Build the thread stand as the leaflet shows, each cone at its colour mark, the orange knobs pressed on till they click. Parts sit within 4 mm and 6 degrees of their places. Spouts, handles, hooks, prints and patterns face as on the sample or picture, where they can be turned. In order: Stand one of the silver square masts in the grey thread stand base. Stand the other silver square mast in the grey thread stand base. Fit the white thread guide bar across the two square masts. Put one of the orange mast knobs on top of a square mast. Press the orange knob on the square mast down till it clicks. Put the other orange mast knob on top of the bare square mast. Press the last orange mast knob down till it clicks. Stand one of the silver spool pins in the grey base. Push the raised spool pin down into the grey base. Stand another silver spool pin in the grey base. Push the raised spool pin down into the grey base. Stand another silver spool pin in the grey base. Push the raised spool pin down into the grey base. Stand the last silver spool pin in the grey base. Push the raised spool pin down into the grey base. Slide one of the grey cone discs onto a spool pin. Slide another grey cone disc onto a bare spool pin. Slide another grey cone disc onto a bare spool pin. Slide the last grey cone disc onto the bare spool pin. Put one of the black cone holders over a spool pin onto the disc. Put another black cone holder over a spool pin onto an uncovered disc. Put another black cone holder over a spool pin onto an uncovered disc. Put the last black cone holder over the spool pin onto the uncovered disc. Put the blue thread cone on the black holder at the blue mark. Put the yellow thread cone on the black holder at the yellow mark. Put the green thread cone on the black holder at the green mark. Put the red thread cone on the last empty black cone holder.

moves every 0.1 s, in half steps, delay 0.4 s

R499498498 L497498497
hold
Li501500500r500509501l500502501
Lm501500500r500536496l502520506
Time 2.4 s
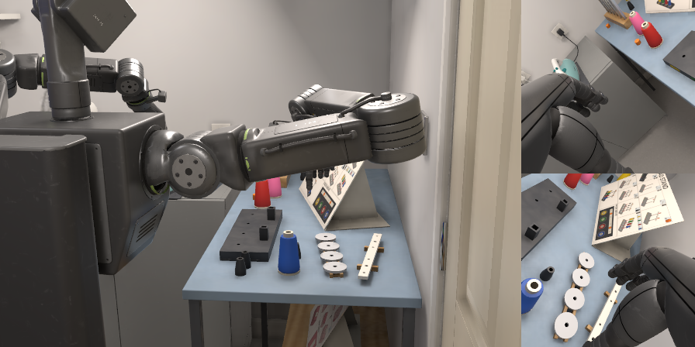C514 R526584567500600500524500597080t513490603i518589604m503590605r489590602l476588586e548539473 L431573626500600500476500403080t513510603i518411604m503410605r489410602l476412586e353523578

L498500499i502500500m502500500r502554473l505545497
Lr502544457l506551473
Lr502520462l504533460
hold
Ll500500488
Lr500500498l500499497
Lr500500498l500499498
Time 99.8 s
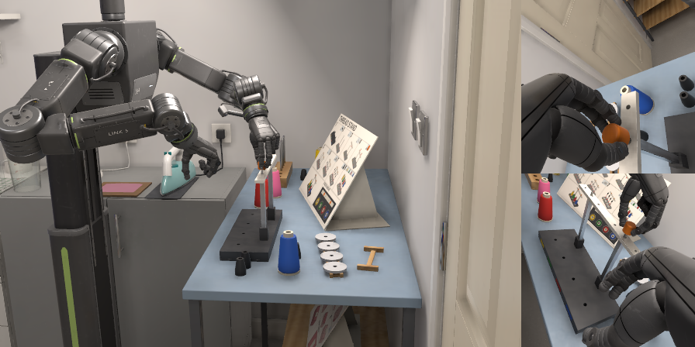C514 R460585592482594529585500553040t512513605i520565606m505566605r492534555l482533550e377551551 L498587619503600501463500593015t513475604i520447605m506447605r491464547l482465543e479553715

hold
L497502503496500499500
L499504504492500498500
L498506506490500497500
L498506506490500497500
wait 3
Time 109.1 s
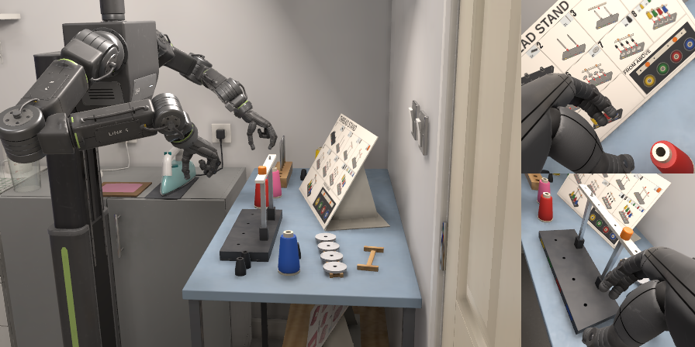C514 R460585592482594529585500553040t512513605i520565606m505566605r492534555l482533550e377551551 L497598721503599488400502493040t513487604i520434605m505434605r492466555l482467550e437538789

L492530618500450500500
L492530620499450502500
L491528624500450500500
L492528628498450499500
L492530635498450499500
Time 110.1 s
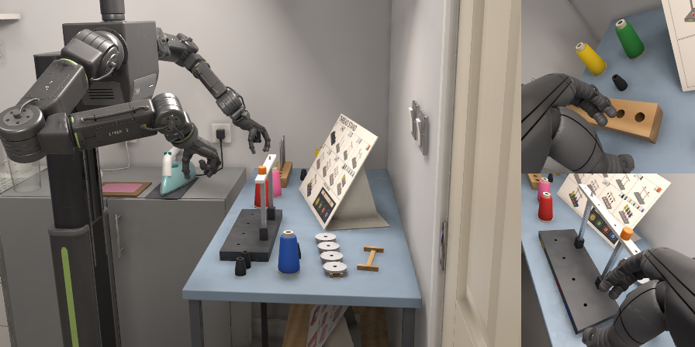C514 R460585592482594529585500553040t512513605i520565606m505566605r492534555l482533550e377551551 L495612771510599490430500429040t513487604i520434605m505434605r492466555l482467550e427522795

L505554618500468500500
L507560593500476500500
L508556562500484500500
L507546535502490501500
L505528514502494501500
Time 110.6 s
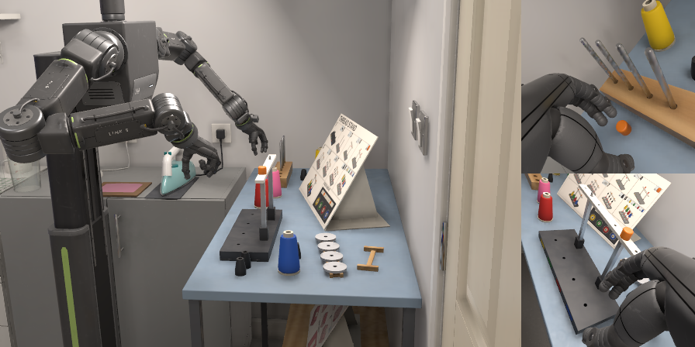C514 R460585592482594529585500553040t512513605i520565606m505566605r492534555l482533550e377551551 L495619797512599492451499413040t513487604i520434605m505434605r492466555l482467550e427524795

hold
hold
L498500499
hold
hold
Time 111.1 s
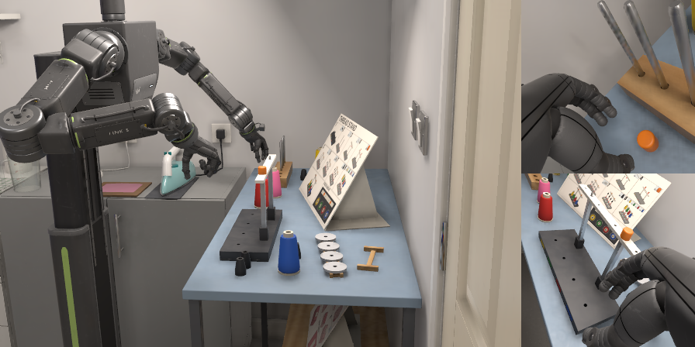C514 R460585592482594529585500553040t512513605i520565606m505566605r492534555l482533550e377551551 L497629808512599494461499408040t513487604i520434605m505434605r492466555l482467550e429532793

hold
hold
L499498498
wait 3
L501506498
L505514497
L510526494
L514538494501500498500
L515544492
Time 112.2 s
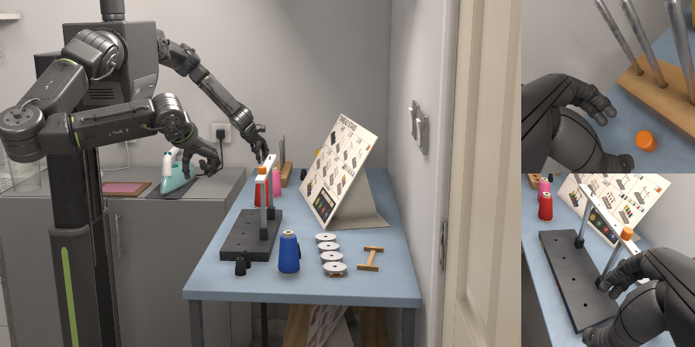C514 R460585592482594529585500553040t512513605i520565606m505566605r492534555l482533550e377551551 L497630807512599494461499408040t513487604i520434605m505434605r492466555l482467550e429533793

L514546494t500497500i500503500m500503500e522544479
L512538495t500495500i500505500m500505500e517536482
L507528496i500505500m500505500e514528485
L503516497t500496500i500505500m500505500
Lt500497500i500505500m500505500
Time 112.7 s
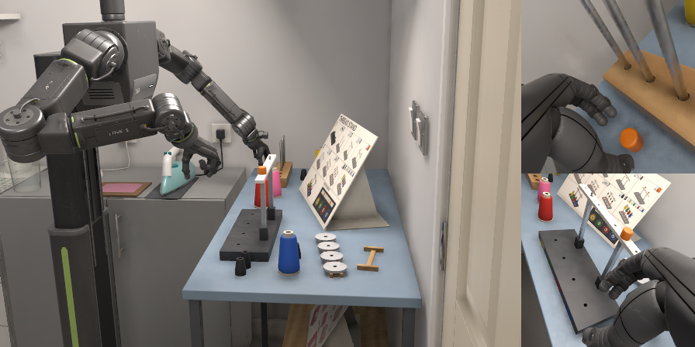C514 R460585592482594529585500553040t512513605i520565606m505566605r492534555l482533550e377551551 L500637806513599494461499408039t513487604i520435605m505435605r492466555l482467550e432540790

Lt500497500i500505500m500505500
Lt499497500i500505500m500505500
Lt499497500i500505500m500505500
Lt500496500i500505500m500505500
Lt500496500i500505500m500505500
